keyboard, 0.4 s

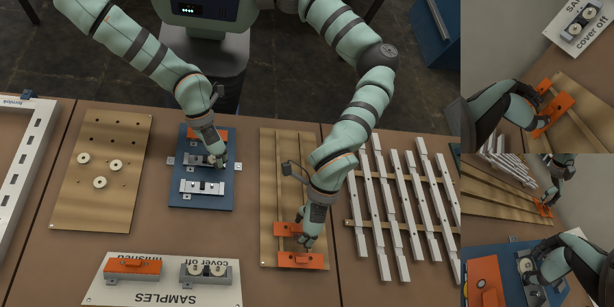R 27 631 292, 0 100 0, 52 0 -85, 29, tips 12 16 104, 20 58 106, 5 58 105. L 230 628 115, 0 100 0, 4 0 100, 25, tips 13 -21 104, 20 -58 105, 5 -58 105. Camera 677, 10 90 43, 99 -11 0

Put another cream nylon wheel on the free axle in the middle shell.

R> a38 r11 s4 e1 z13 thumb 1 -3 0 index 0 8 -1 middle 0 8 0 L> x1
